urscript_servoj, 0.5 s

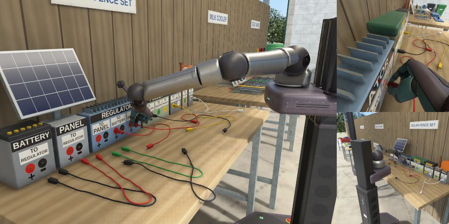R joints -44 91 -67 46 23 69 141, 717 95 60, 49 -20 -85, -38 -93 0, 1, tips 12 36 123, 16 59 126, 7 45 63, -10 43 56, -22 42 51. Torso joints 741. Base. Camera 357 1156 425, 18 -94 -27, -98 -19 0
servoj([-0.7642, 1.5865, -1.1613, 0.7953, 0.4100, 1.2122, 2.4568])
rq_move(253)
set_thumb([0.012, 0.036, 0.123])
set_index([0.016, 0.059, 0.126])
set_middle([0.007, 0.045, 0.063])
set_ring([-0.010, 0.043, 0.056])
set_little([-0.022, 0.042, 0.051])
set_torso([0.741])
set_base([0.000, 0.000, 0.0000])

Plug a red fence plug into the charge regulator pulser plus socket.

servoj([-0.8559, 1.5710, -1.1604, 0.9410, 0.4132, 1.1202, 2.4616])
rq_move(230)
set_thumb([0.012, 0.030, 0.123])
set_index([0.015, 0.064, 0.125])
set_little([-0.021, 0.041, 0.051])
set_base([0.001, 0.000, -0.0008])
